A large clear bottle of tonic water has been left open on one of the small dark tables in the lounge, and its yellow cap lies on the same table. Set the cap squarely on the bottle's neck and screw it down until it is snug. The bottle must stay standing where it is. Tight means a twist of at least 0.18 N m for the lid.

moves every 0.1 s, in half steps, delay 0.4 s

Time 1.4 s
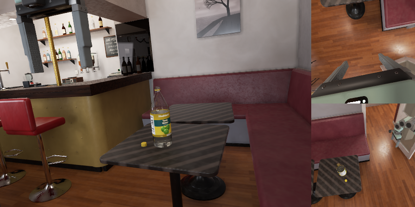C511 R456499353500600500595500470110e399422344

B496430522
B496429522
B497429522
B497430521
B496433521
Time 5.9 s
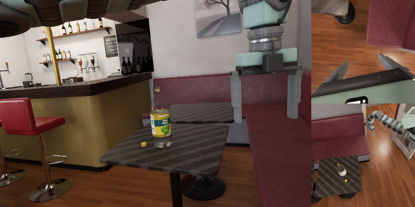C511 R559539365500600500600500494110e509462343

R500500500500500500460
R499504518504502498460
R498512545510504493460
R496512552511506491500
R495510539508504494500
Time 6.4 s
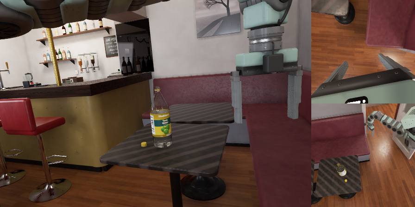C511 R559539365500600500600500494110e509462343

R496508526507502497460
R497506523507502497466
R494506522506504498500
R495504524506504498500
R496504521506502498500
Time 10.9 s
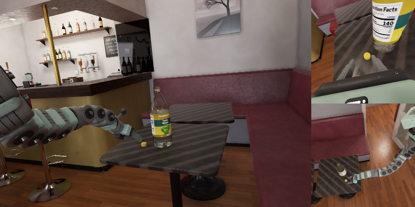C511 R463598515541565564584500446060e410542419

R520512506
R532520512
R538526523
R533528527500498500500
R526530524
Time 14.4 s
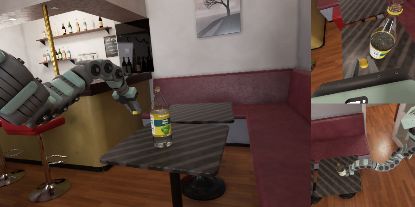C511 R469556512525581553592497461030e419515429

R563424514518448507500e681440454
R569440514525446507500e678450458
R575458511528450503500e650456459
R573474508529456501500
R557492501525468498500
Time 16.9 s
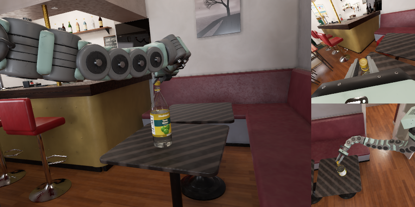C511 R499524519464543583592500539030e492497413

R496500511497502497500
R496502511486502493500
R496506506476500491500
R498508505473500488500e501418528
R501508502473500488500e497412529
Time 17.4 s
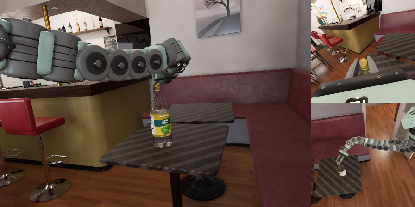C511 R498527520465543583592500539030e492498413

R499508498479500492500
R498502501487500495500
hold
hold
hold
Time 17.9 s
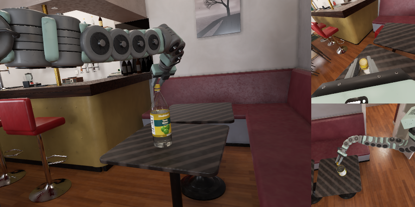C511 R498528521470561573592500539030e491484419

hold
R499506498
R499512498
R499512498498510501500e488542492
R500510500498522501500e470558480
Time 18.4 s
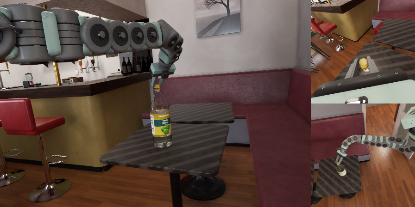C511 R498529521471564571592500538030e491479421

R500510500500536500500e448570477
R501510502500546500500e421568484
R501508502500554500500
R502506504500558500500
R503506503500562500500
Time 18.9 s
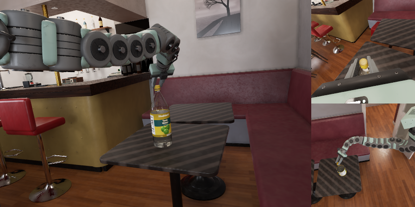C511 R498530521478564573596500528030e488486419

R504506500498564501500
R504506500498564501500
R504508498498564501500
R503508497498562501500
R503508497498562501500
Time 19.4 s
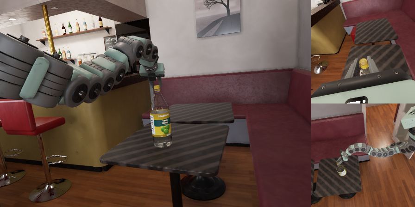C511 R499530521516564575598500479030e461501421

R501508497498562501500
R501508497498562501500
R500508496500560500500
R500508496500558500500
R500508496500554500500
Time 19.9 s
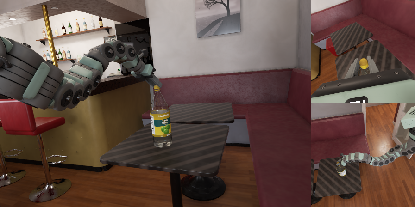C511 R500530520553564555572500431030e436505435

R499506494501546502500
R499506494500538500517
R498506494500524500500
R498506494501510502500
hold
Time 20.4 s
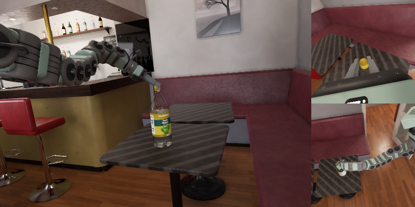C511 R501530520574564521529499404030e430495451

hold
hold
hold
hold
R500498504500486500500
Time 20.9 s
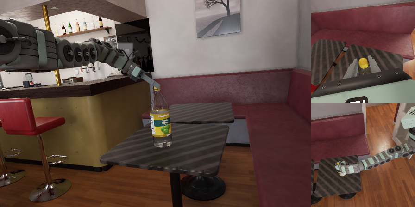C511 R501531519576564511515500401041e429484458

R501498506500472500500e516558456
R503504501500462500500
R502502504500450500500
R499504503500440500500
R502506499500430500500
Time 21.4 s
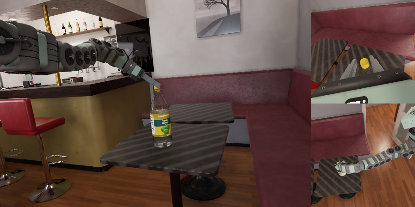C511 R501530520575564516521500402047e429486456

R501504502500422500500
R499500503502420499500
R500496504504418498500e593508438
R496498506502418499500
R495496504502422499500
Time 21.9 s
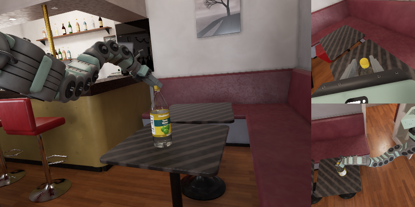C511 R500530520557565550566500425047e434501439

R491500500501426502500e651462446
R491506495499430503500e644458464
R495502493499434503500e633446486
R499496494502444504500e606438498
R500494496502454504500e574434514
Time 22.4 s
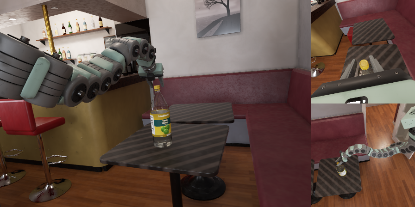C511 R499530522512565575599498485047e458501423

R498494496501466502460
R498490501501480502460
R499496498498494501460
hold
R498502501500500500460
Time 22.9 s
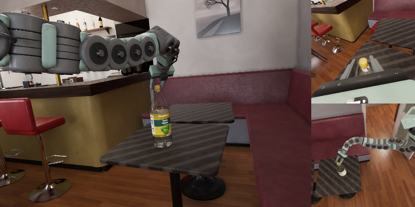C511 R498531521474564572594500535047e487488420

R500502500500500500463
hold
R500502500
R500504500500502500500
R499508498497514499500
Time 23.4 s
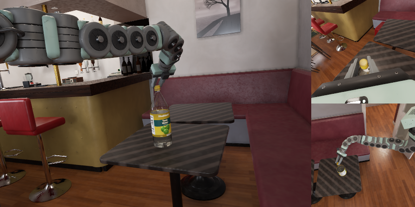C511 R498530521470564571592500540031e490481422

R501512497497528499500e467556473
R502512499500542500500
R501510502500552500500
R501508502500558500500
R503508501500562500500
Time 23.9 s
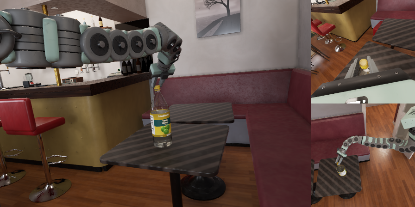C511 R498530521475565572594500533030e489483421

R507508501498564501500
R506508499498564501500
R504508498498564501500
R503510497498564501500
R505510496498562501500
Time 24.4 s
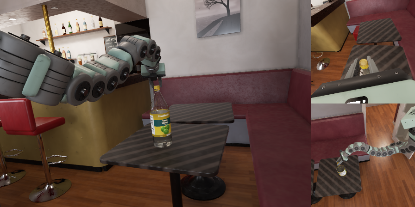C511 R499530521511564576599500486030e465501421

R502510495498562501500
R502510495498562501500
R502510495498562501500
R501510493498560501500
R499510494498558501500
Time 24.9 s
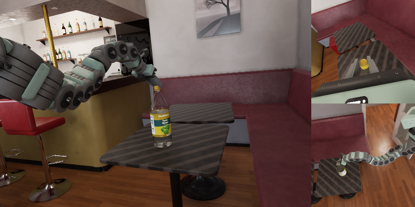C511 R500530521549564559577500436030e438506434

R499510494501550502500
R499508492501542502500
R499508492501530502517e490440542
R498508494501516502500e492468523
Re497492508
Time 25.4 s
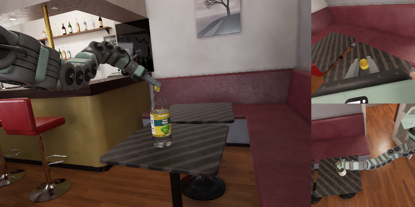C511 R501530520573564525533499406030e430498449

hold
hold
hold
hold
hold
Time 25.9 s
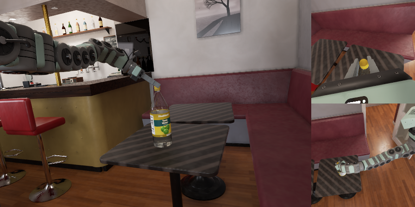C511 R501530519576564512516500401035e428486458

hold
hold
R502498504500486500500e511530480
R500498504500472500500
R503502501500460500500e517568443
R498500505500450500500
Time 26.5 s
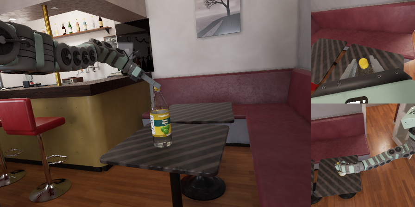C511 R501531519576564512516500401047e428486458

R502498504502442499500
R501502502502434499500
R501502502502426499500
R502498504502420499500
R500496504502420499500
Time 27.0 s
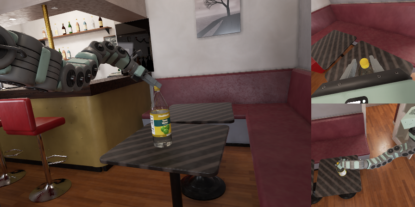C511 R500530520567565535546500411047e431498447

R498494505502420499500
R493492505502418499500e647470436
R494496501502420499500e658466447
R496500495501426502500e652456463
R496498495502434504500e634442481
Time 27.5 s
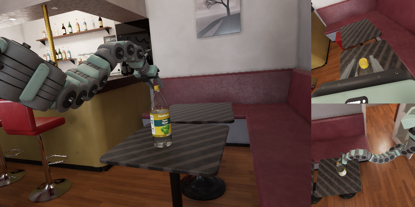C511 R500531521531565569591500459047e444505430

R498494494502444504500e608426497
R500490496502460504460e571428508
R501488497501480502460e537452510
R500492500500492500460e512478508
Re502494504
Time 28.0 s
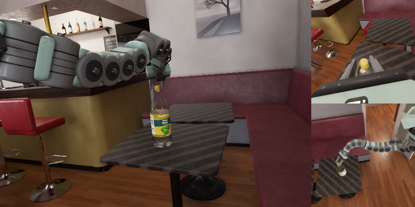C511 R498532521484565574598499522047e479495420

hold
R500500500500500500462
hold
hold
R500504500500506500500
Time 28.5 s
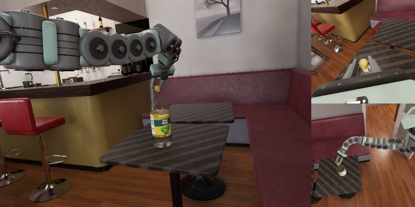C511 R498530521473564572594500535033e489485421

R499510498498516501500
R501516497498530501500e456560489
R498522496496540502500e430566495
R500524496496546502500e411568510
R499528494494546502500
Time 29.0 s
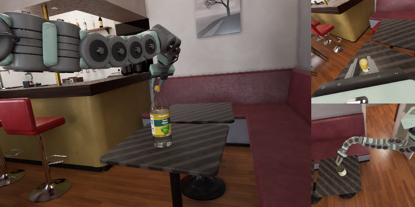C511 R498530521475564572595500533030e488487421

R499530494494544502500
R499532494493542503500
R499532492493540503500
R500532491493540503500
R500532491493540503500
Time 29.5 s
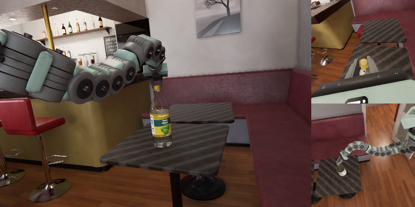C511 R499530521502564577600500497030e469503421

R500532489493540503500
R500532489493538503500
R500532489493540503500
R500532489493540503500
R500532489493540503500
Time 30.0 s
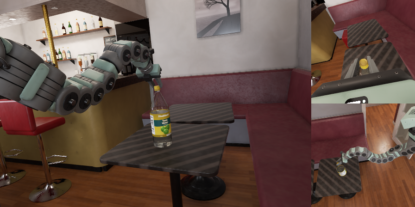C511 R500530521529564571593500462030e450509428

R500532489494540502500
R499532487494540502500
R499532487494538502500
R500532489494532502500
R499530487496524502500
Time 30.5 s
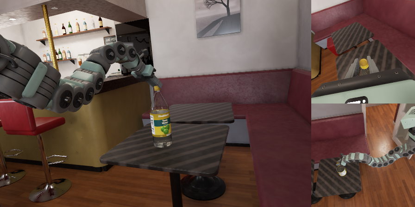C511 R500530521551564557575500434030e437509436

hold
R498526490
R498514496497504503500
R499506498499504503517
R499504498501502502500
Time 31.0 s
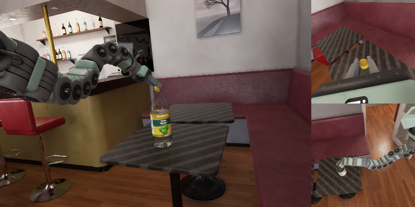C511 R501530520564564543556499417030e431507443

hold
hold
hold
hold
R500500500
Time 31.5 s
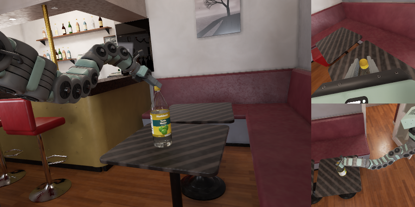C511 R501530520564564542555500417030e431506444

hold
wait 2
R490490491500500500540
R478478484500500500540
R460466474500500500540
R450456465499500498540
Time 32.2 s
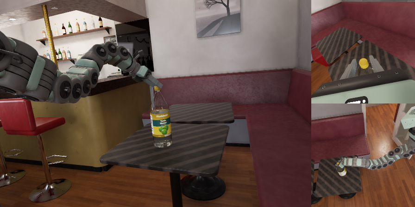C511 R501531520564564542555500416047e431506444

R445450458500502500540
R445456454498502501540
R451462453497502499540
R456468458497502499539e447490493
R466476467e456486495
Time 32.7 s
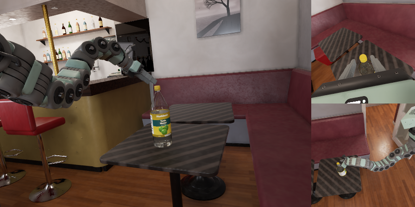C511 R492523513564564543555500417058e424506442

R476480475
R487490486
hold
hold
hold
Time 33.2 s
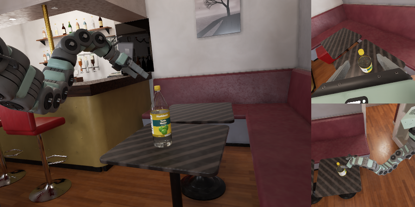C511 R480514503564564543555501417103e410504439

hold
hold
hold
hold
hold
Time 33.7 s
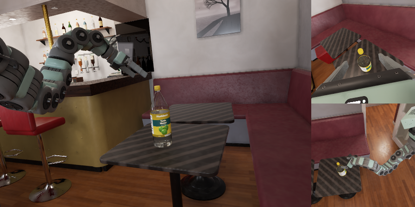C511 R479513502564564542555500416110e408503440

hold
hold
hold
hold
hold
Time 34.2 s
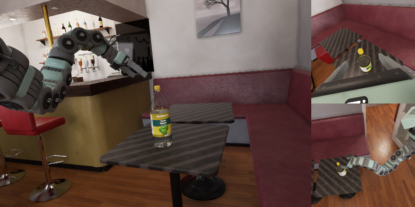C511 R479513502564564542555500416110e408503440

done
